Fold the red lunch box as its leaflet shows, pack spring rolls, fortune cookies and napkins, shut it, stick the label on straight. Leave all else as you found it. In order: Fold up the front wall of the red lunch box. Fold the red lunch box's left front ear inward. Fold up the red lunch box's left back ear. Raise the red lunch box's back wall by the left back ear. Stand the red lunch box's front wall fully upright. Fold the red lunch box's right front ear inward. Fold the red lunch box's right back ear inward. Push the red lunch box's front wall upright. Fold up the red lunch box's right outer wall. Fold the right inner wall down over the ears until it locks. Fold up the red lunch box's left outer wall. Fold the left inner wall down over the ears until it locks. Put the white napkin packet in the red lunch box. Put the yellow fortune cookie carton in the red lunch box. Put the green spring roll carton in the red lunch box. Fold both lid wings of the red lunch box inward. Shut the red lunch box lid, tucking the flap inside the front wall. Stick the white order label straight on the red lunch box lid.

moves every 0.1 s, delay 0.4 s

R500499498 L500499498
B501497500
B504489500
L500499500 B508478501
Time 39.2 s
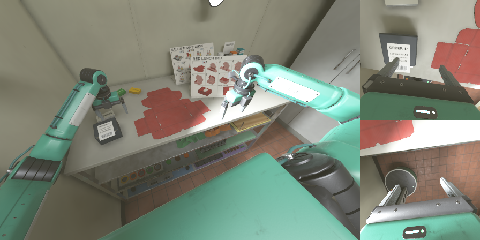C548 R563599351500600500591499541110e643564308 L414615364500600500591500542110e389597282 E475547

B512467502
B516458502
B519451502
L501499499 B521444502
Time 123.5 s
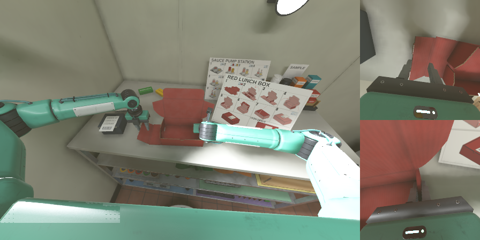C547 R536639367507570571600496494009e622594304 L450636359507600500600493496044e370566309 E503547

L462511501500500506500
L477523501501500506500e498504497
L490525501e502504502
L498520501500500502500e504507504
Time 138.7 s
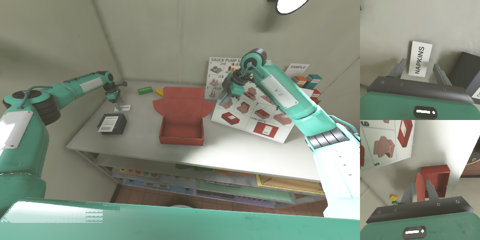C548 R554595368473595513494512401034e627584302 L397641413508600501513500401075e385564321 E503547

hold
hold
hold
hold
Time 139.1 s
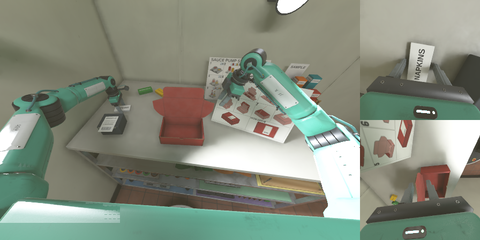C548 R554595368474595513494512401034e627584302 L398647413508600502512501401075e387567322 E503547

L499498498
hold
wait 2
L501499499500500500497
hold
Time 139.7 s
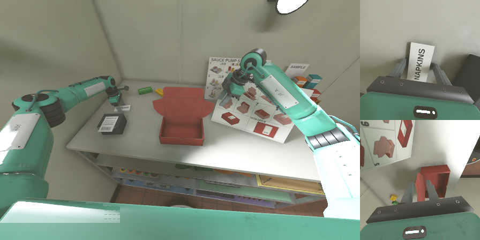C548 R554595368473595513494512401034e627584302 L397647413508600502512501401075e387567321 E503547

L501499498500500500497
L500498498
L500498498500500500497
hold
L501499499500500500497
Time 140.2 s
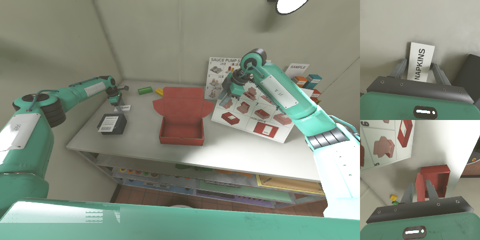C548 R554595368473595513494512401034e627584302 L398647413508600502512500401069e387568322 E503547

hold
L500499498500500500497
hold
L500498498501500500497
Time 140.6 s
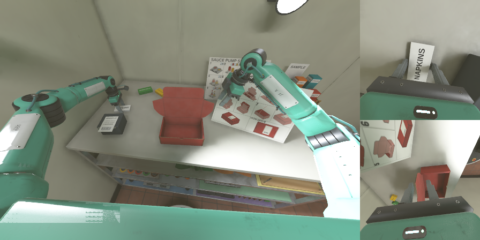C548 R554595368473595513494512401034e627584302 L398647413508600501512500401063e387568322 E503547

hold
L501498499500500500497
L501499499
hold
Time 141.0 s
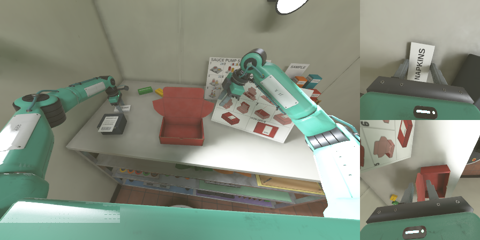C548 R554595368473595513494512401034e627584302 L397647413509600501512500401060e387568322 E503547

L500499498500500500497
hold
hold
L501494498
